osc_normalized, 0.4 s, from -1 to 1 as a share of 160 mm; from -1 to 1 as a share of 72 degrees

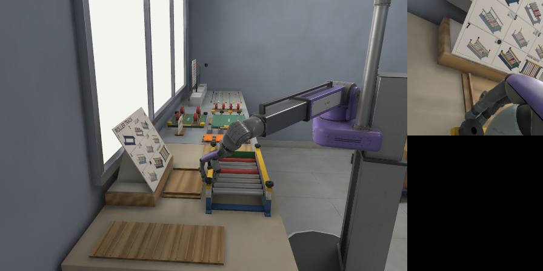R 528 616 131, 0 2 -100, 95 -32 0, 23, tips 13 28 121, 24 65 123, 7 68 123, -8 29 64, -17 31 56. Base. Camera 220 1639 633, 29 -91 -29, -95 -31 1

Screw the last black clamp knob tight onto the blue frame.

[-0.003, 0.001, 0.006, -0.001, 0.000, 0.021, 0.43, -0.017, -0.082, 0.022, 0.009, 0.051, 0.010, 0.001, 0.053, 0.014, 0.003, -0.001, 0.009, 0.000, 0.000, 0.000, 0.000, 0.000, 0.000]
